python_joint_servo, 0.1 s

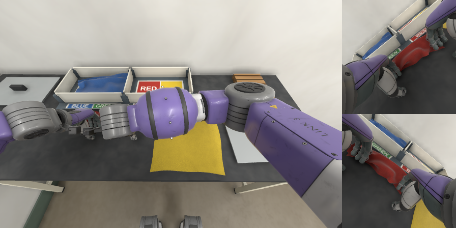R joints 96 1 -95 101 35 -94 98, 411 137 18, -10 -1 -100, 99 4 -10, 38, tips 15 20 124, 21 73 126, 4 73 125, -12 74 122. L joints 73 82 -71 128 41 -53 58, 411 296 19, -10 1 -99, -99 5 10, 38, tips 15 -20 124, 21 -73 125, 4 -73 125, -12 -74 122. Torso joints 401. Base. Head 0 54. Camera 169 0 471, 58 0 -81, 0 -100 0
right.servo_j([1.667, 0.015, -1.665, 1.765, 0.615, -1.643, 1.715])
right.gripper.move(0.038)
right.move_thumb(0.015, 0.020, 0.124)
right.move_index(0.021, 0.073, 0.126)
right.move_middle(0.004, 0.073, 0.125)
right.move_ring(-0.012, 0.074, 0.122)
left.servo_j([1.270, 1.438, -1.247, 2.233, 0.714, -0.921, 1.011])
left.gripper.move(0.038)
left.move_thumb(0.015, -0.020, 0.124)
left.move_index(0.021, -0.073, 0.125)
left.move_middle(0.004, -0.073, 0.125)
left.move_ring(-0.012, -0.074, 0.122)
torso.move(0.401)
base.move(0.000, 0.000, 0.000)
head.move(0.001, 0.949)

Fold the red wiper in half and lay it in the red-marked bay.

right.servo_j([1.660, 0.013, -1.669, 1.774, 0.611, -1.650, 1.723])
right.move_index(0.021, 0.073, 0.125)
right.move_middle(0.004, 0.074, 0.125)
left.servo_j([1.263, 1.453, -1.248, 2.246, 0.708, -0.915, 1.018])
left.move_middle(0.004, -0.074, 0.125)
